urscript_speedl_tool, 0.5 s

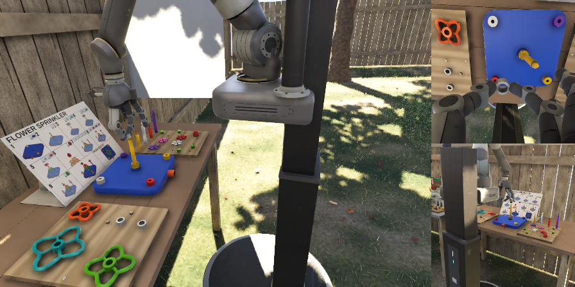R -337 344 848, 0 100 -1, 19 1 98, 20, tips 0 -24 175, 30 94 176, 0 20 178, -30 95 176. Base. Camera 559, -2 43 90, 100 5 0

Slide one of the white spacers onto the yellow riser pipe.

speedl(in_tool([0.054, 0.121, 0.030, 0.01, -0.01, -0.04]), a=5)
rq_move(246)
set_thumb([0.000, 0.000, 0.000])
set_index([0.000, 0.000, 0.000])
set_middle([0.000, 0.000, 0.000])
set_ring([0.000, 0.000, 0.000])
set_base([0.000, 0.000, 0.000])
